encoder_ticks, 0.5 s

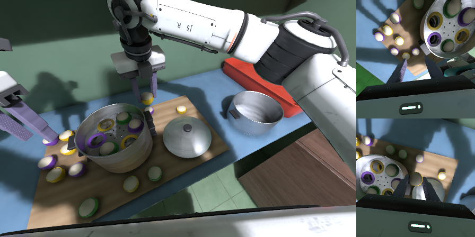R joints 99 -1 -82 72 -93 92 -133, 501 88 204, 18 10 -98, 45 -89 -1, 47. L joints 124 75 -104 116 110 -107 37, 341 356 218, -10 0 -100, -11 -99 1, 62. Torso joints 384. Base. Head -4 50. Camera 147 -6 489, 64 -4 -77, -7 -100 0
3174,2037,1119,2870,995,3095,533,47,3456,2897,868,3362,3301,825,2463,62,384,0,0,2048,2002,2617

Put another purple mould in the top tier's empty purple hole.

3197,2012,1157,3014,1041,3116,540,41,3365,3057,840,3344,3125,906,2087,62,384,0,0,2048,2002,2617
